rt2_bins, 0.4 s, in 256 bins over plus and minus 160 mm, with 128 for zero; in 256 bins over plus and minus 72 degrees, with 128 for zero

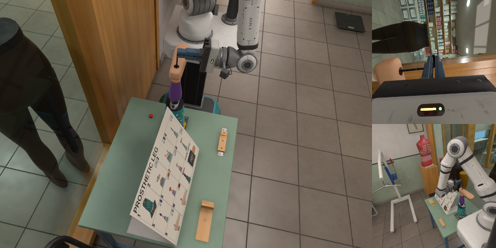R 398 -5 470, 17 -98 6, -2 5 100, 4. Base. Camera 1109 108 1105, -56 -5 -82, -19 98 6

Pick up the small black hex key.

0 127 130 128 127 128 139 255 128 128 128
